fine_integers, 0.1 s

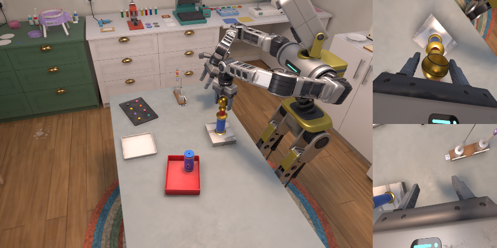R 441 -280 984, 43 -2 -90, -5 -100 0, 76. L 431 -29 1005, 0 0 -100, -46 89 0, 66. Base. Camera 906 973 1787, -21 -74 -64, -96 28 0
44121,-28000,98371,30500,-730,6980,7624,43056,-2918,100507,-7418,30503,-12,6643,0,0,0

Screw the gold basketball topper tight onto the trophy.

44122,-28006,98366,30499,-728,6983,7624,43056,-2919,100507,-14455,27864,-2,6643,-3,1,1
